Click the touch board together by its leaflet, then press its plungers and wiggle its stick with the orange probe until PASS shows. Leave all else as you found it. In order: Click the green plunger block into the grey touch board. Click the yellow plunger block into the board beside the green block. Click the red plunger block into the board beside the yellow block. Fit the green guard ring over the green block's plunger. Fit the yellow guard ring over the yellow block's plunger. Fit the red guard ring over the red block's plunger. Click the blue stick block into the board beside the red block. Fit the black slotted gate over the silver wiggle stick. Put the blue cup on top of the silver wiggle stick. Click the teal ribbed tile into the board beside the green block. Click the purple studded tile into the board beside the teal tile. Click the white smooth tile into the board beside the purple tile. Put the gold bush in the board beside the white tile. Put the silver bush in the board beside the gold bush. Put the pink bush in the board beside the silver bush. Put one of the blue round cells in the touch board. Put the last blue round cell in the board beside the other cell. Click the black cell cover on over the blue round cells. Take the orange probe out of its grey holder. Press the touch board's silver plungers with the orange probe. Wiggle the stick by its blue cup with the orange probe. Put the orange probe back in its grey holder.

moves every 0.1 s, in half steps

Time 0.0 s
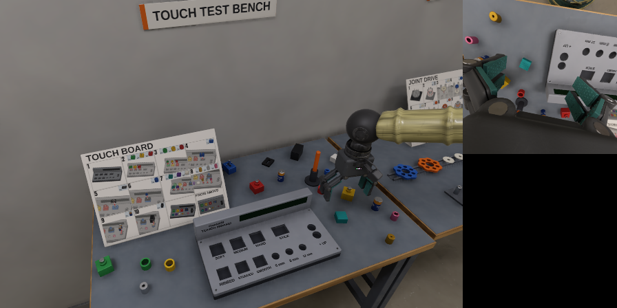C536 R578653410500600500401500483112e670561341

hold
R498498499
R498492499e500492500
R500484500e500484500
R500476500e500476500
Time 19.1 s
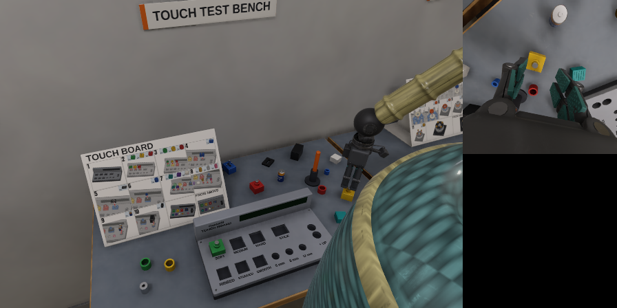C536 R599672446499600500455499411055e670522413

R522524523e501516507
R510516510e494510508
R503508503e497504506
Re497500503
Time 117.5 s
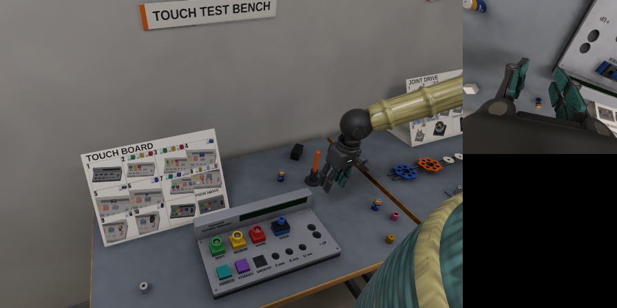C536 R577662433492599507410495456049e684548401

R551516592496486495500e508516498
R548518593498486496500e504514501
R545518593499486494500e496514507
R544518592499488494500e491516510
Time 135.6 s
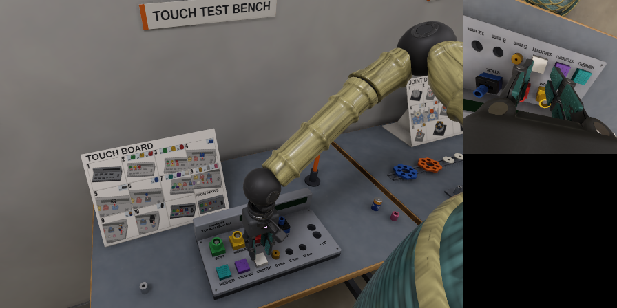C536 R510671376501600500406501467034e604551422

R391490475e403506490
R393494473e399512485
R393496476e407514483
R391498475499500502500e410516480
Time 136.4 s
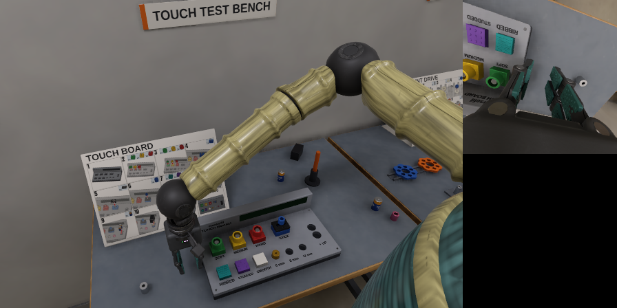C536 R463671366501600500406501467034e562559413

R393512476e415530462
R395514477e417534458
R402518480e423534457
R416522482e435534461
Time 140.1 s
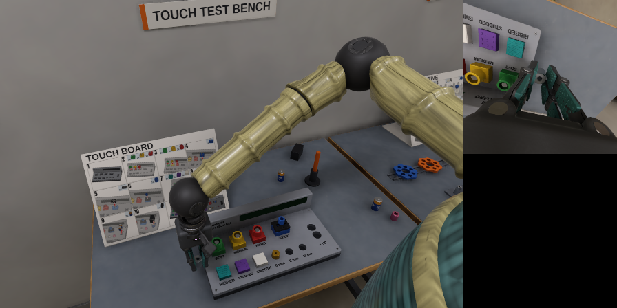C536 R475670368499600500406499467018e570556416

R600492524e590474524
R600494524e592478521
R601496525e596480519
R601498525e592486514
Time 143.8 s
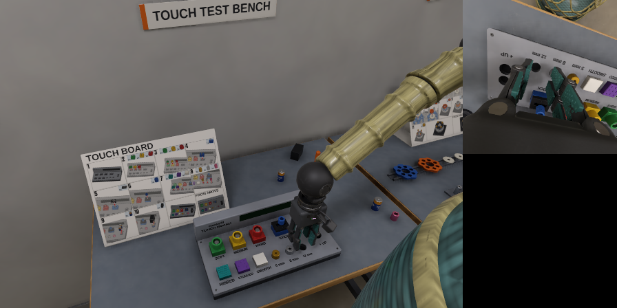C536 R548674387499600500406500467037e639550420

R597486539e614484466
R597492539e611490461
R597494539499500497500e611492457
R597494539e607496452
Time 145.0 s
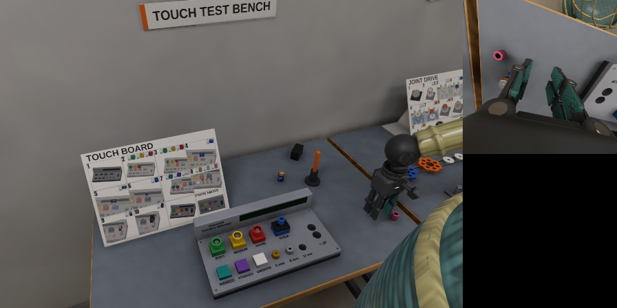C536 R611673412499600500406499467037e708553383

R595510538e565532433
R589512536e556532439
R576514530e540528452
R556518524e527522467
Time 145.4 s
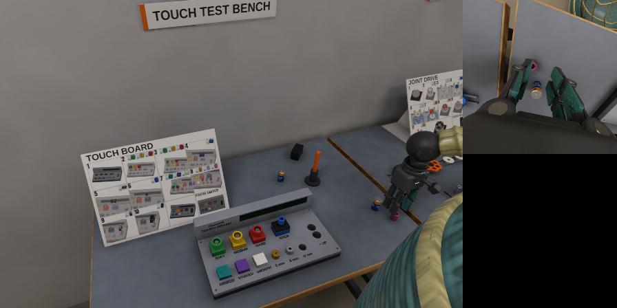C536 R629676419499600500406499467037e721560369

R533522515
R516520508
R505510503
R500502500
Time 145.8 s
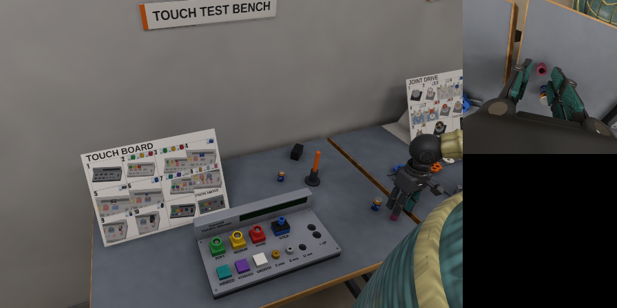C536 R632679421500600500406500467037e722562368

R498500499
hold
hold
hold
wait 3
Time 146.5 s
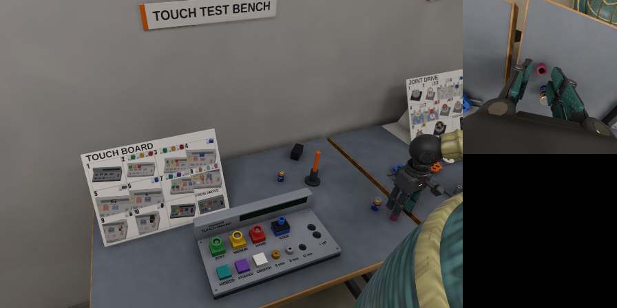C536 R632679421500600500406500467037e722562368

R495518497
R493534493
R496536495
R498528499
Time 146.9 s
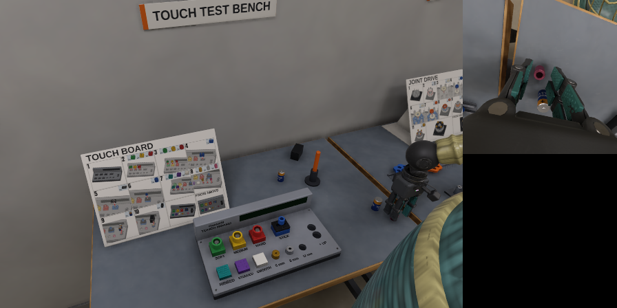C536 R631685420500600500406500467037e719562371

R498516499
hold
hold
hold
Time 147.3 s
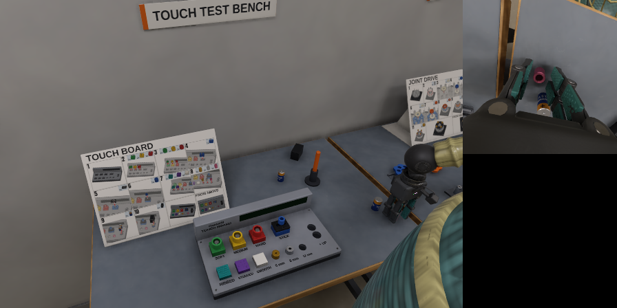C536 R631687420500600500406500467037e718562373

R500498500500500500463
hold
R498500499
hold
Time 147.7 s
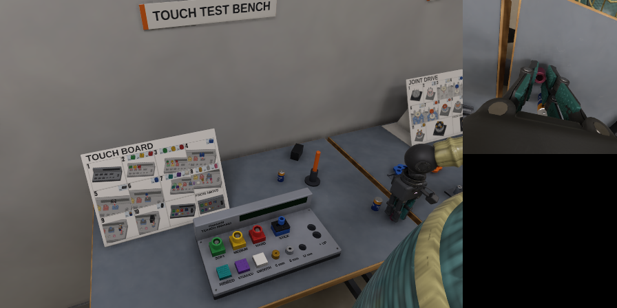C536 R631687420500600500406500467018e718562372

hold
hold
R495486497
R486462493e508496488
R462450484e497488501
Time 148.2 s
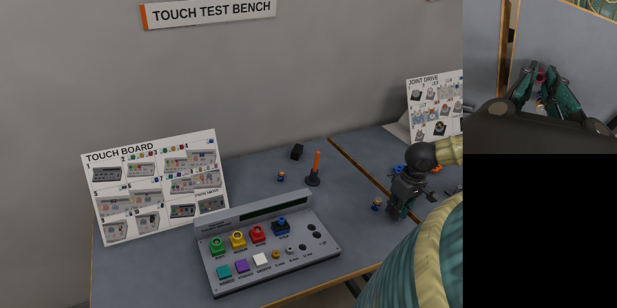C536 R630684419500600500406500467017e719561371

R433456474e472474531
R409468467e446466558
R399478463e434464569
R399482461e429468570
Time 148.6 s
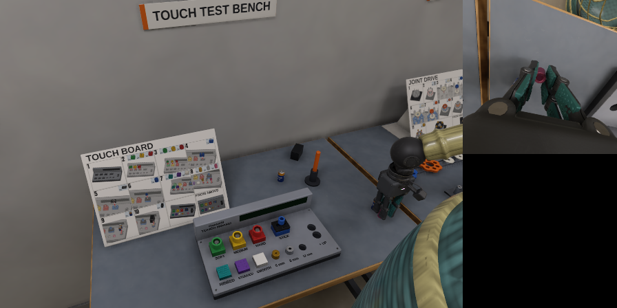C536 R613676413501600500406501467017e710555382

R399484461e424472569
R399488461e414478570
R399490461e411480568
R396490461e405484566
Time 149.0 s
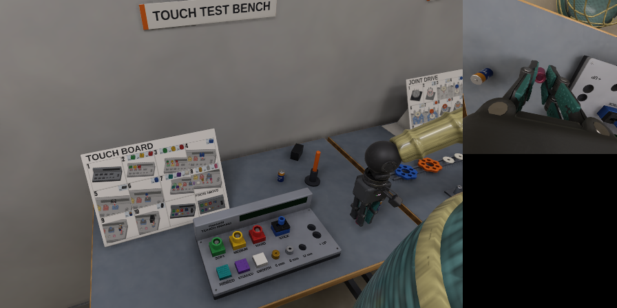C536 R591673404501600500406501467017e690549397

R397492459501500503500e404488560
R397494459e399492557
R399496461e394496554
R399500461e392500550
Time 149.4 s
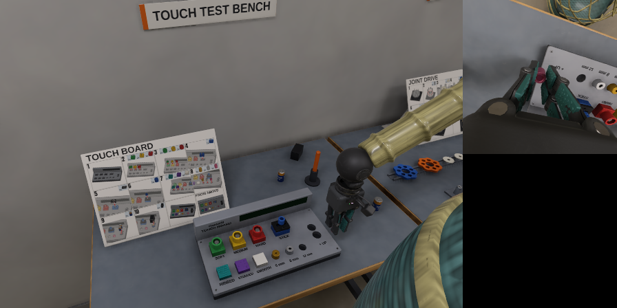C536 R570672395501600500406501467017e667547410

R402502463e389504543
R411508467e403510536
R427512472e419516527
R452518482
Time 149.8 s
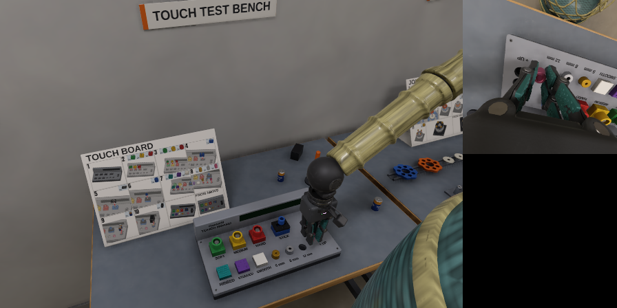C536 R551674388501600500406501467017e645549418

R475524490
R491522496
R497512501
R500504500
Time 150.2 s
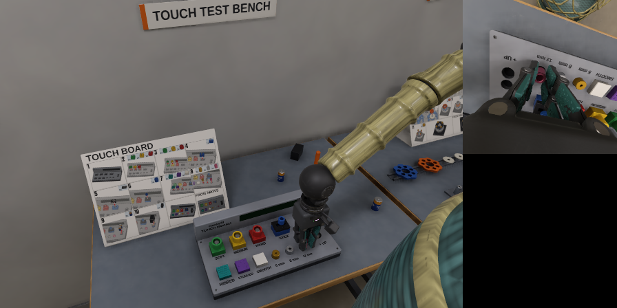C536 R548678387500600500406500467017e640551420

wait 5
R500500500
hold
hold
R498502499
R496506499501500498500
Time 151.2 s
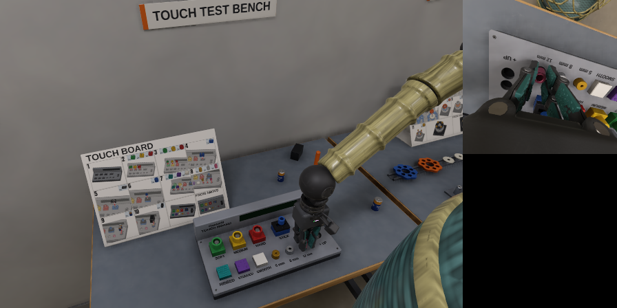C536 R548678387500600500406500467017e640552420

R497512501
R498516499
R500518500
R500518500
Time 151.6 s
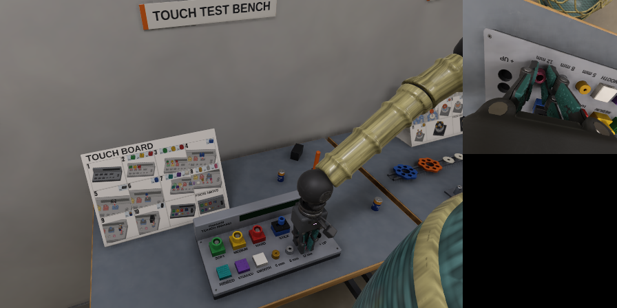C536 R547682387501600500406501467017e638554421

Re499512502
R498506499
hold
hold
R498506499500500500522
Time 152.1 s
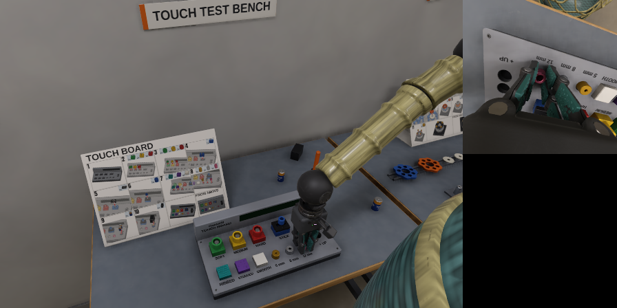C536 R547682387501600500406501467017e638554421

hold
hold
hold
R503484502
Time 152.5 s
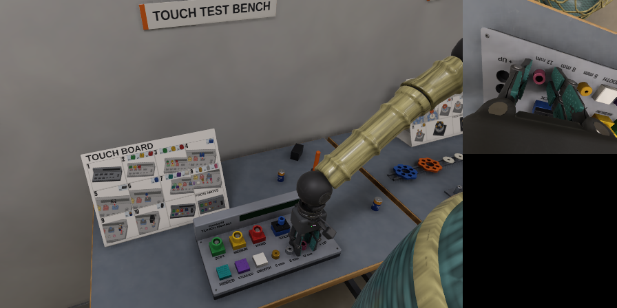C536 R547683387501600500406501467040e638555421

R510458507
R529448517e554464481
R557456534e584470472
R580472546e606478465
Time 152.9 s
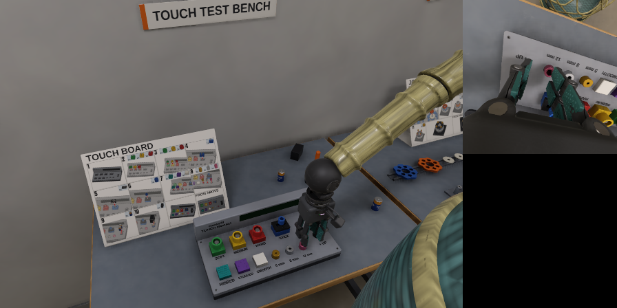C536 R554674391501600501406501467040e649548417

R585480553e605484460
R585484553e604490457
R583486552e596494454
R586490551e593498452
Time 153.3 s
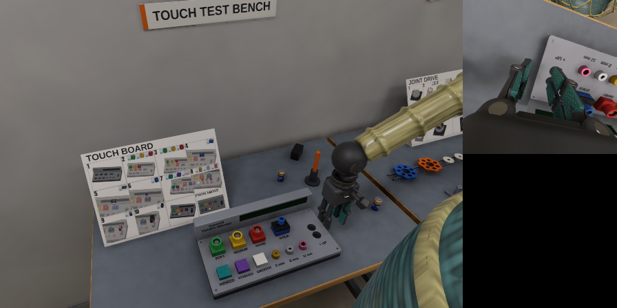C536 R572670402500600500406500467040e672546408

R585492553498500499500e590502450
R585494553e582506449
R585496553e578508449
R587496554e575510447
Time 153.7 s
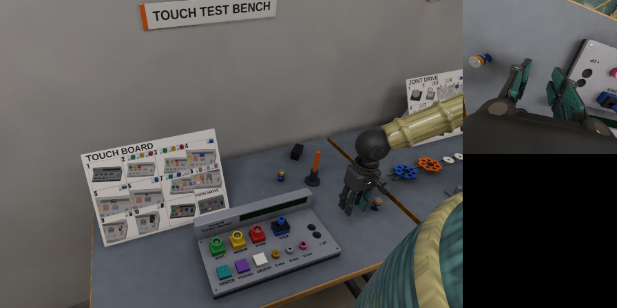C536 R591669414500600500406500467040e691547396

R586498551e569514448
R585500553e562518450
R583504552e555520455
R576506549
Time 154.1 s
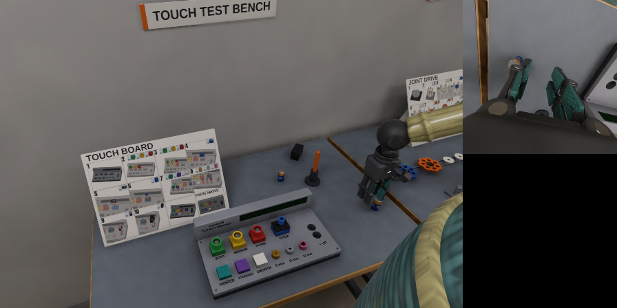C536 R609669425500600500406500466040e705552385

R564510541
R546516529500500500500
R527520518
R513518509
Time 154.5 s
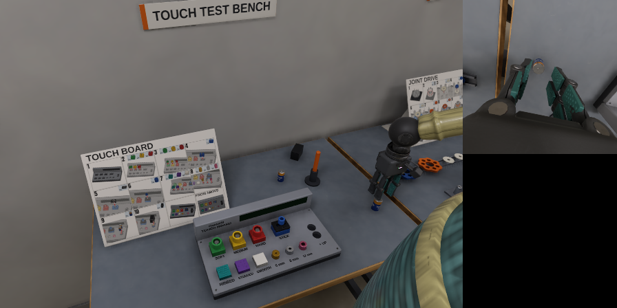C536 R620673432499600500406499467040e710554381

R503512502
R498504499
hold
hold
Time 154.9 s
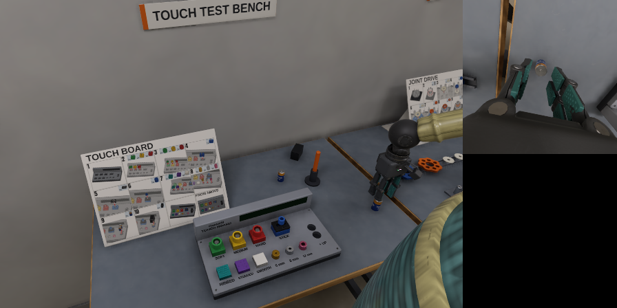C536 R621674433500600500406500467040e710555381

R498500499
hold
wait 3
R498520496e496510507
R497542493e490516515
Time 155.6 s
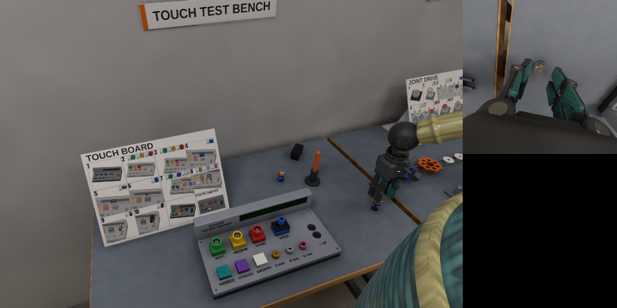C536 R620677432500600500406500466040e710555382

R498546496e490514515
R498534499e488510514
R499518497
R499504497
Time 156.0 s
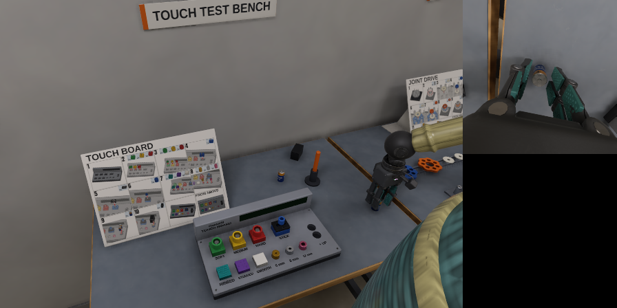C536 R620684432500600500406500467040e707558385

hold
hold
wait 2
R498498499501500498460
hold
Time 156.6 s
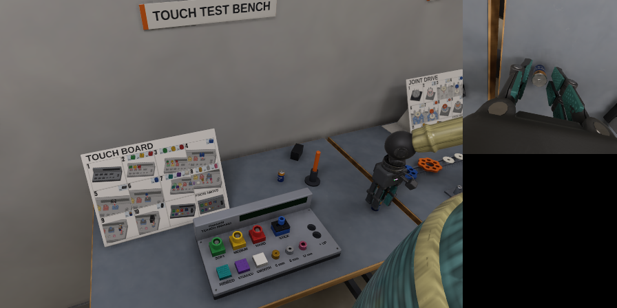C536 R620684432500600500406500467039e707558385

R500500500500500500500
R500500500
hold
hold
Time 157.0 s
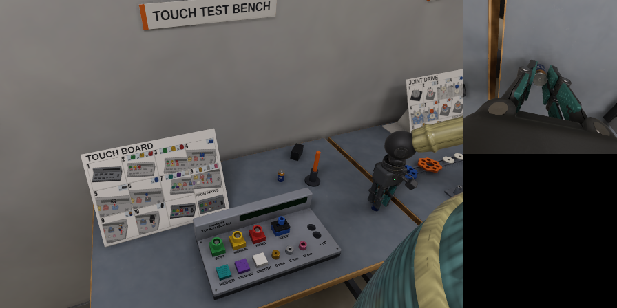C536 R620684432500600500406500467022e707558385

R494486498
R487460494
R464446485
R432452471e474476521
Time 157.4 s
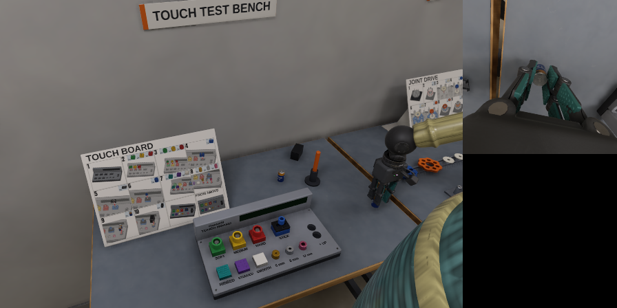C536 R617677430500600500406500467022e707554384

R408464462e453476541
R400474459e436472551
R398480458e427472554
R398484455e423478554
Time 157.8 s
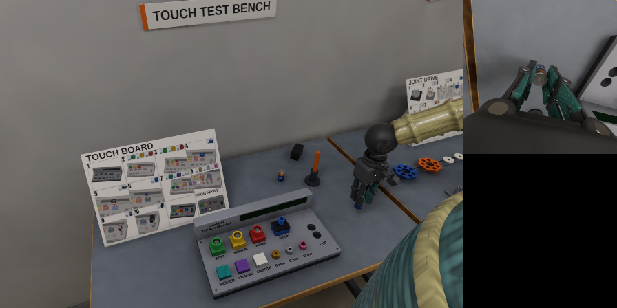C536 R597671422501600500406501467022e694549394

R398486455e418480553
R398490458e414484553
R398494458e410488551
R401498457e410492548
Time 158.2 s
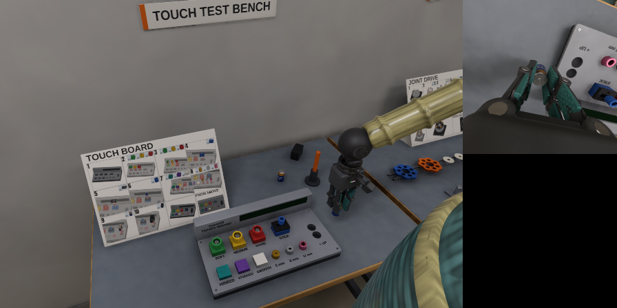C536 R575669412501600500406501467022e675545406

R412504462501500503500e410498541
R426510470e427504533
R450520478
R473524489
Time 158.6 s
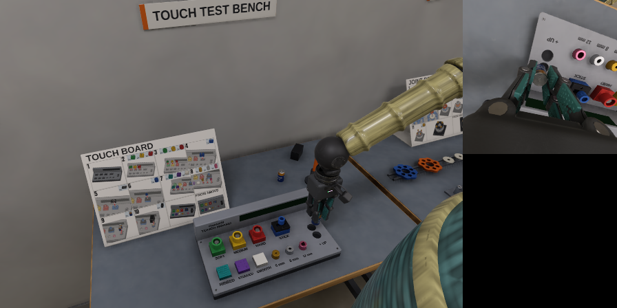C536 R559671406500600500406500467022e658545414

R491524496
R497512501
R500504500
hold
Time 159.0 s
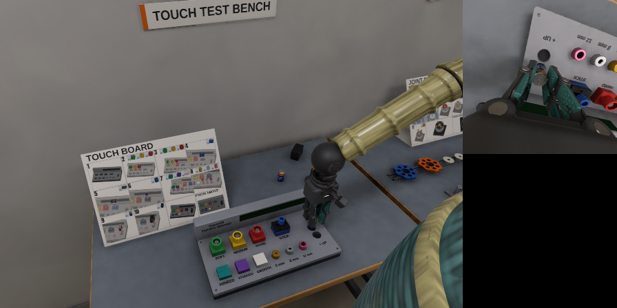C536 R558674405500600500406500467022e656547415

hold
hold
R497502501
R497504501
R499510502
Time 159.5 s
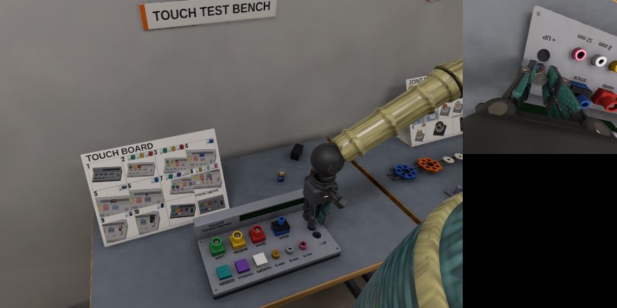C536 R558675405500600500406500467022e655547415

R500514500
R500518500
R500518500e495516504
Re503512502
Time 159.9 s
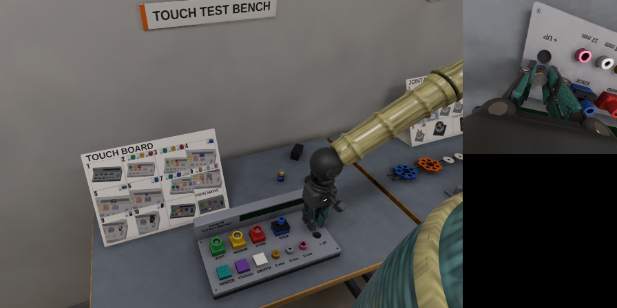C536 R558678405500600500406500467022e654550416

hold
hold
hold
R498504499501500498519
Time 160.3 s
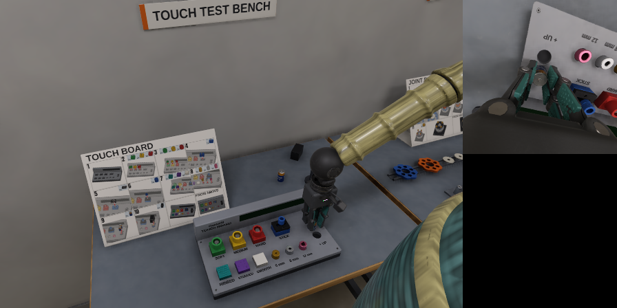C536 R558679405500600500406500467023e655550416

hold
hold
R500498500
R500482500
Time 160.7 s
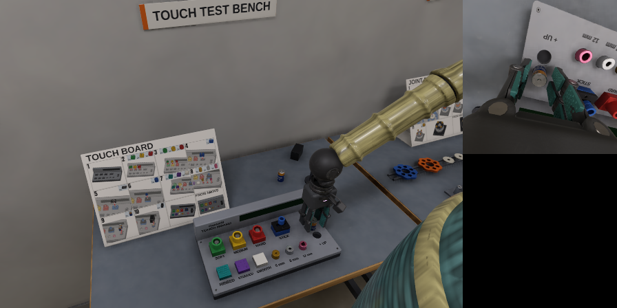C536 R558679405500600500406500467041e654550416

R500454500
R497432512e521462483
R490422532e520462482
R485432558e509468487
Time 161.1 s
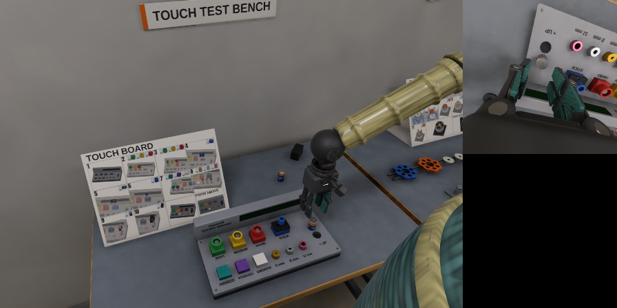C536 R557664410500600501406500467041e658543413

R480454580498500499500e498482496
R476472592e488496504
R476486597e479506510
R476494597e472512513
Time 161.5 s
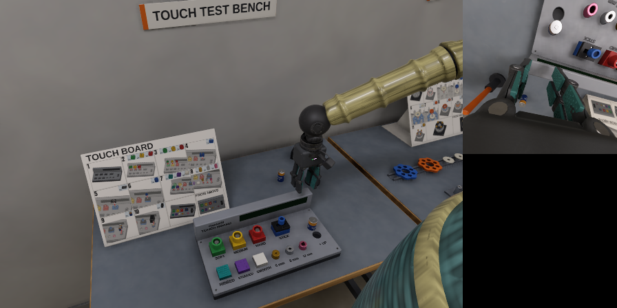C536 R552659430500600500406500467041e655541414

R474502599e468516515
R474508599e467522516
R476514597e463528519
R476520597e458532520
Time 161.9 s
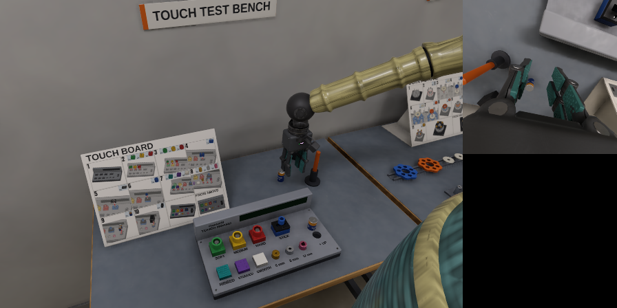C536 R547661452501600500406500467041e648546417

R476528592502500501500
R479536585
R482542570502500501500e460540516
R488544547e472540513
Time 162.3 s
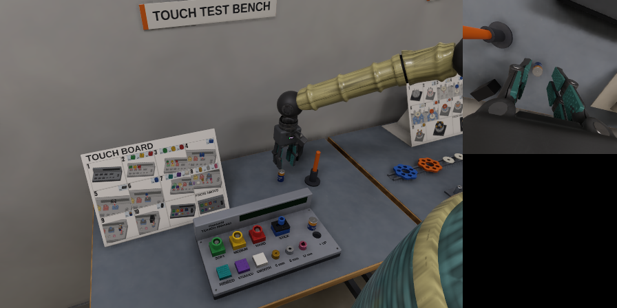C536 R542669469500600499406500467041e638554421

R493540524e483528508
R498528511e489518505
R499514502
R498506499
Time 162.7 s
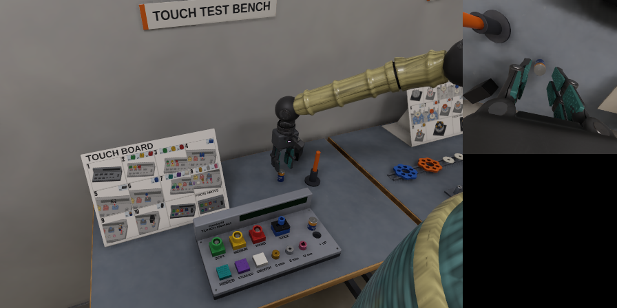C536 R542674471500600500406500467041e635559422

hold
hold
hold
R501522496
R502542494
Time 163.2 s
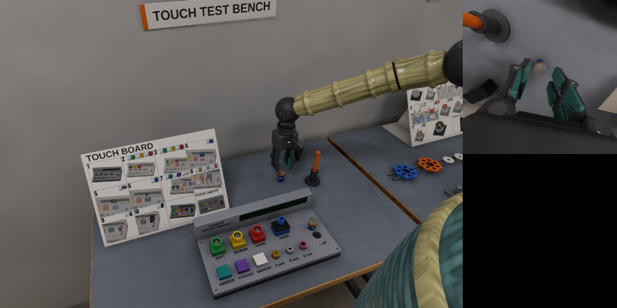C536 R542675471500600500406500467041e635560423

R502548497
R500536500e495524504
R500520500
R500506500
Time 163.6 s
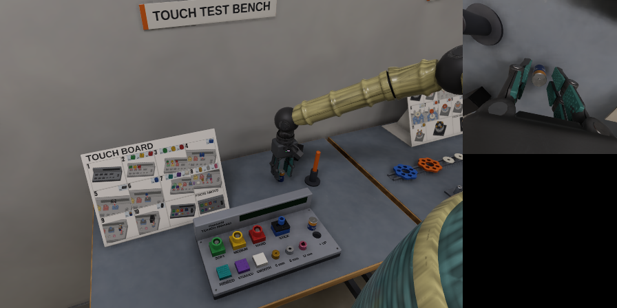C536 R542684471500600500406500467041e633564423

hold
hold
R500498500500500500460
hold
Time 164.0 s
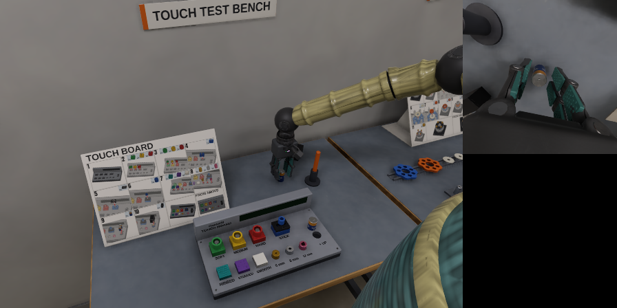C536 R542684471500600500406500467039e634564423

hold
hold
R498496499
R501470496
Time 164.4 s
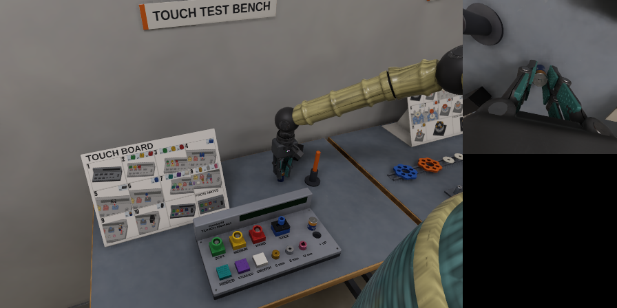C536 R542684471500600500406500467022e634564423

R503442488e520462492
R508422467e533448486
R512418443e544442481
R518420427e548444479
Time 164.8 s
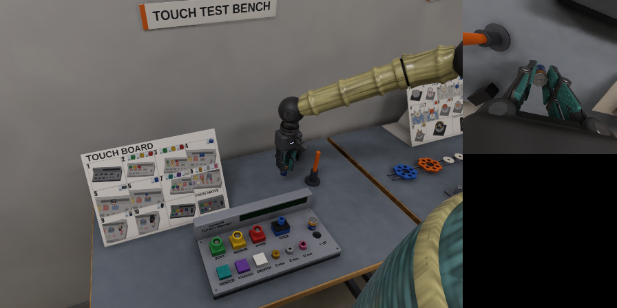C536 R544669464500600501406500467022e640553421

R521430415e550444476
R523442409e548450475
R523448405e546456475
R524458400e543462476
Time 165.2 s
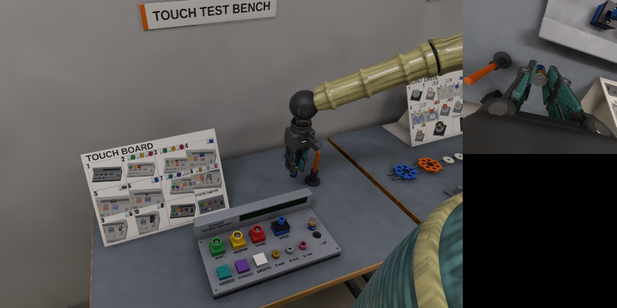C536 R549656445500600501406500467022e651542415

R525466399e540468476
R526478394498500499500e536476479
R526490394e532482481
R524508393e523490487
